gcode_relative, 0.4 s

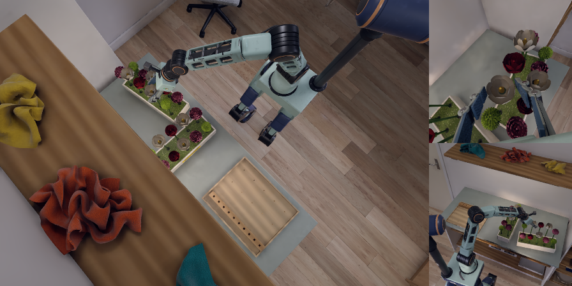R 520 -409 268, 41 -40 -82, -70 -71 0, 70. Base. Camera 647 80 1260, -13 -12 -98, -66 75 0

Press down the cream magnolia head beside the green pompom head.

G91 G1 X-20.9 Y17.9 Z20.0 A0.1 B0.1 C0.0 S69.8
